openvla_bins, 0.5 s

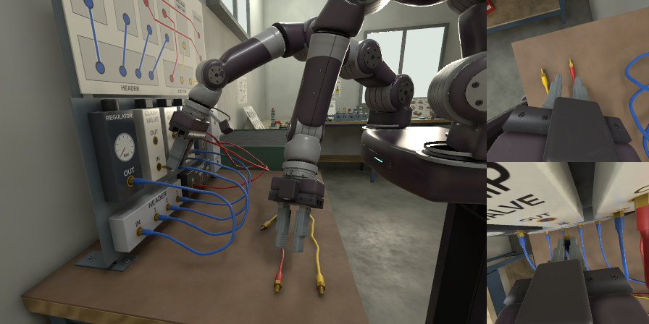R -164 3 573, -42 90 15, 22 -7 97, 12. L 87 153 447, -18 96 -21, -81 -2 59, 25. Base. Camera 330, -4 -97 -25

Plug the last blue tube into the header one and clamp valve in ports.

112 128 132 128 128 128 0 129 128 128 128 128 128 67 128 128 128
